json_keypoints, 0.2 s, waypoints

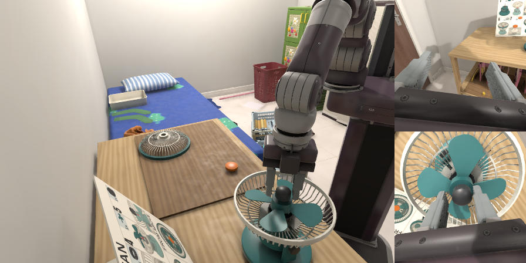R 553 -259 191, 1 -1 -100, -26 97 -1, 44. L 318 222 181, 97 -21 -7, -22 -93 -30, 94. Base. Camera 983 -205 564, -75 -46 -48, -50 87 -5
{"right": {"points": [552.1, -258.6, 311.1, 561.6, -290.2, 191.4, 545.1, -228.5, 190.8]}, "left": {"points": [201.0, 247.8, 189.2, 305.3, 169.6, 163.3, 330.7, 275.2, 198.0]}, "base": [0.0, 0.0, 0.000]}

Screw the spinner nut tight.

{"right": {"points": [550.5, -255.1, 311.2, 555.4, -268.3, 191.4, 549.3, -245.3, 191.0]}, "left": {"points": [201.0, 247.7, 189.1, 305.2, 169.5, 163.3, 330.7, 275.1, 198.0]}, "base": [0.1, 0.2, 0.000]}
